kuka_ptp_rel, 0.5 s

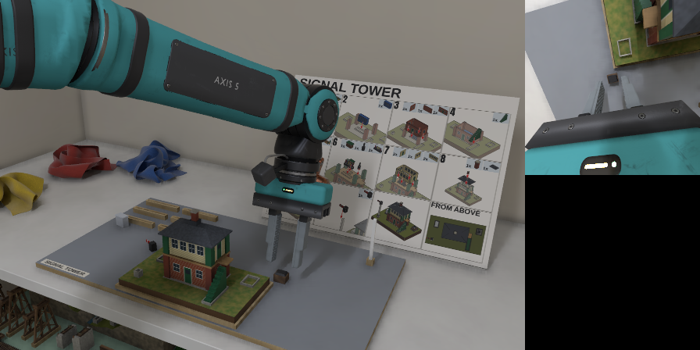R joints 28 10 100 -5 84 -19, 607 -314 49, -26 4 -97, 13 99 0, 32. Camera -62 -475 450, 89 27 -36, 29 -96 2

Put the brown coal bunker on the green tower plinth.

PTP_REL {A1 0.00, A2 0.19, A3 1.32, A4 -0.02, A5 -1.50, A6 0.14}
